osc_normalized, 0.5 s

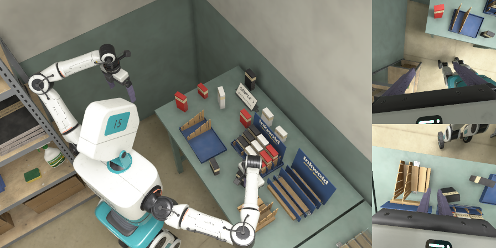R 409 -403 134, 0 1 -100, 35 94 1, 22. L 347 270 412, 0 0 -100, 0 -100 0, 128. Base. Camera -188 -675 1716, 37 39 -84, 62 -78 -8

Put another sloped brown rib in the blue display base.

[-0.223, -0.569, -0.012, -0.009, -0.001, 0.016, 0.65, 0.000, 0.000, 0.000, 0.000, 0.000, 0.000, -1.00, 0.000, 0.000, 0.000]
